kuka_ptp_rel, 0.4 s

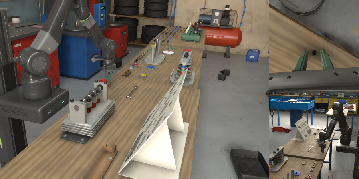R joints -61 41 103 0 36 26, 314 333 837, 0 0 -100, -58 81 0, 32. Torso joints 445. Base. Camera 840 -980 1400, -24 89 -40, 96 28 5

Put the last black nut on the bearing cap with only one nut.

PTP_REL {A1 -0.01, A2 0.20, A3 -0.07, A4 -0.02, A5 0.00, A6 0.11}
GRIP(0.5)
